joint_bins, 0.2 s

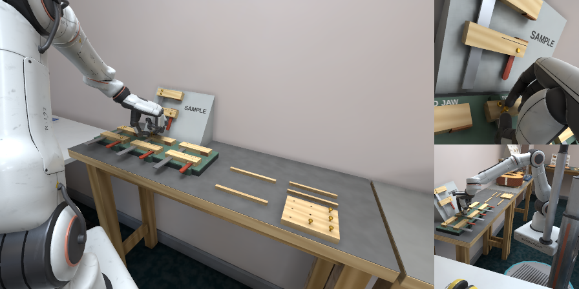R joints -60 16 102 -68 73 81, 475 417 41, 8 -3 -100, 94 -32 9, 3, tips 24 49 154, 25 85 157, 9 62 98, -14 60 85, -31 57 77. Torso joints 388. Base. Camera 95 -330 392, 65 63 -42, 72 -69 6

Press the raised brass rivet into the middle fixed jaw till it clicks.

128 126 127 128 130 125 6 128 128 128 128 128 128 128 128 129 128 128 131 128 127 132 128 128 128 128
